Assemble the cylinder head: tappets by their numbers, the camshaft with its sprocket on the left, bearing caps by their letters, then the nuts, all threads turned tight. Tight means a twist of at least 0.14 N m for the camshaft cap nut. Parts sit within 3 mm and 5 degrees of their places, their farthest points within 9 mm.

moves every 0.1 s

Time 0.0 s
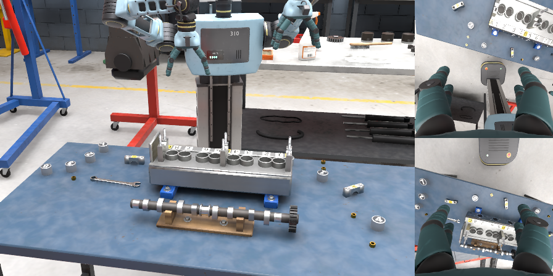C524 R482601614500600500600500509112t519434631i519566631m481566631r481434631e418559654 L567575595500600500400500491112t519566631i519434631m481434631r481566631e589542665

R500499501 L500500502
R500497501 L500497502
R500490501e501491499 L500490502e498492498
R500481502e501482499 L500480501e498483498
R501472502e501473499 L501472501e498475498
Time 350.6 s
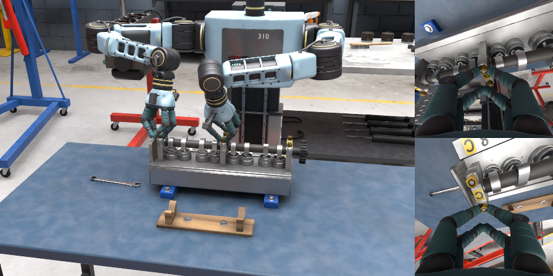C524 R461632551486596474588500452007t517489630i519511631m481504628r481494628e412573615 L512631549520591537412500548006t520511629i519489631m481496628r481506628e577574540

R501500502500506500500
hold
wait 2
R501500501t501519491i499471483m500477486r500523486 L502501501t499479489i500535476m500527480r500473480
Rt501507498i500489496m500492496r500508496 Lt500492497i500513494m500510495r500490495
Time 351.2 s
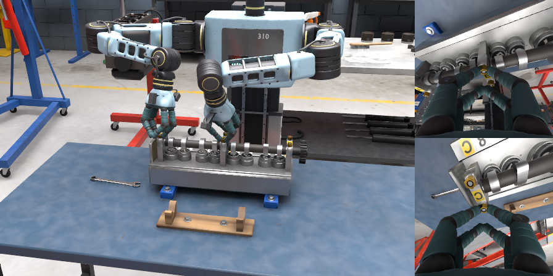C524 R461632551485596475587500450007t517489630i519511631m481504628r481494628e412573615 L512631549521591536413500550006t520511629i519488631m481496628r481506628e576574540

Rt500499500i500501500m500501500r500499500 L502502501t500501500i500499500m500499500r500501500
R501501501t500497500i500503500m500503500r500497500 Lt500503500i500497500m500497500r500503500
Rt500495499i500505500m500505500r500495500 Lt499504500i500495500m500495500r500504500
Rt501494500i500506500m500509501r500492501
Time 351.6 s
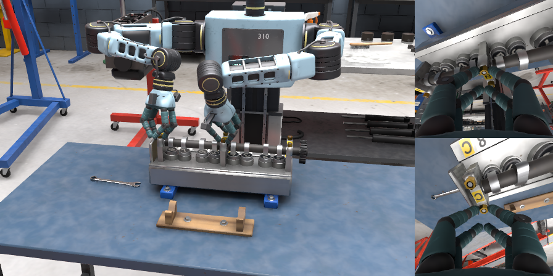C524 R461632551485596475586500450015t517484630i519515631m481508629r481490629e412573615 L512632549521591536414500550015t520515630i519484631m481492628r481509628e576574540

Rm500510502r500492502 Lt500502500
Ri500503500m500509502r500493502 L501499501m500499500
Lt500501501i500498500m500494501r500505501
Rt501500500r500497501 Lt499501501m500492502r500506502
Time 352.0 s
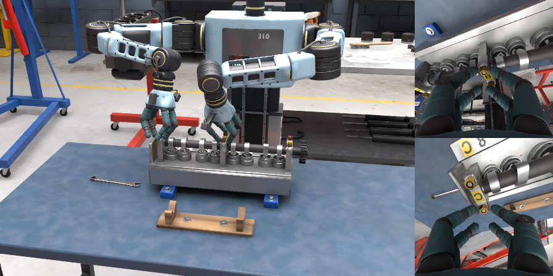C524 R461632551485596475586500449022t518481631i519519631m481517631r481483631e412573615 L512632549521591536414500550019t520517630i519482631m481488629r481512629e576574540

Lt499502501m500492502r500507502
Rm500501500 L501499501
R501499501r500499500 Lm500497501
Lr500502501
hold
Lt500501500m500499500
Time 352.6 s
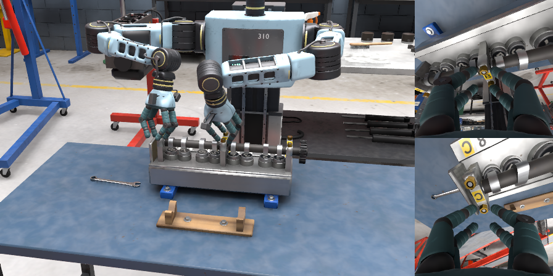C524 R461632551485596475586500449022t519481631i519519631m481519631r481481631e412573615 L512632549521591536413500550022t519519631i519481631m481481631r481519631e576574540

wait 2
R501496501 L501497501
R500493501 L502494501499500501500
R498489503501500500500 L505490500
R495486505502500499500 L509487500498500501500
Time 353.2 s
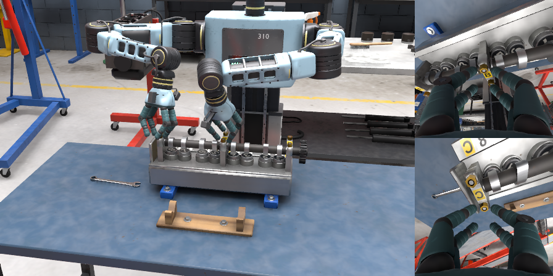C524 R460630551485596475586500450023t519481631i519519631m481519631r481481631e412572615 L512630549521591535414500550022t519519631i519481631m481481631r481519631e577573540

R489483510503500498500 L518486498497500502500
R482482515505500497500 L527485497496500502500
R475483524506500496500 L539487495495500503500
R469485533508500496500 L549488493494500504500
